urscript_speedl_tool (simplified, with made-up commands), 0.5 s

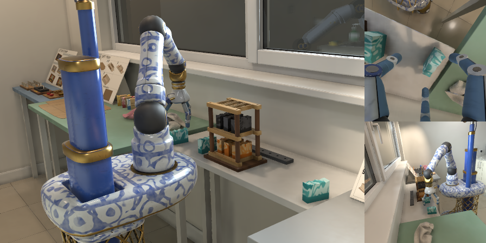R -34 520 1837, 1 100 0, -46 1 89, 108, tips 0 -62 147, 54 31 147, -53 31 146. Base. Camera 627, -1 27 96, 100 5 0

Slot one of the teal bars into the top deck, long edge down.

speedl(in_tool([-0.001, 0.001, 0.005, 0.00, 0.00, 0.00]), a=5)
rq_move(62)
set_thumb([0.000, 0.000, 0.000])
set_index([0.000, 0.000, 0.000])
set_middle([0.000, 0.000, 0.000])
set_base([0.000, 0.000, 0.000])
